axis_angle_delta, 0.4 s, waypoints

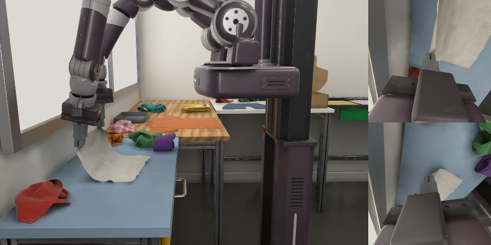R 489 -93 925, -1 0 -100, -85 -52 1, 2. L 489 127 913, 21 -24 -95, -98 0 -22, 2. Base. Camera 183 993 1136, 0 -98 -19, -100 0 -1

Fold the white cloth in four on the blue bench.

right position: -4.8 0.7 -0.6; rotation: -0.02 -0.06 1.00 0.9; gripper: 0.3
left position: -3.9 0.8 -0.8; rotation: 0.28 0.93 -0.23 8.4; gripper: 0.3
base: 0.0 0.0 0.0
